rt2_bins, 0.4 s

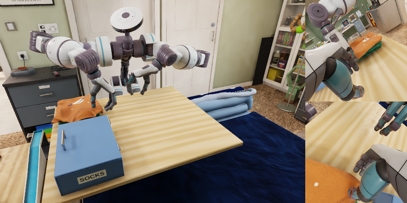R 759 -294 939, 2 -38 -93, -3 92 -38, 45, tips 21 25 153, 29 91 154, 6 91 154. L 737 -88 978, 1 -27 -96, -4 96 -27, 45, tips 22 -25 153, 30 -90 154, 6 -91 154. Base. Camera 1668 -309 1407, -84 28 -46, 33 94 -2

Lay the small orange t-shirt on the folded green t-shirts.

0 127 124 121 131 127 128 158 128 128 128 128 128 128 128 128 128 128 128 128 128 128 128 157 128 128 128 128 128 128 128 128 128 128 128 128
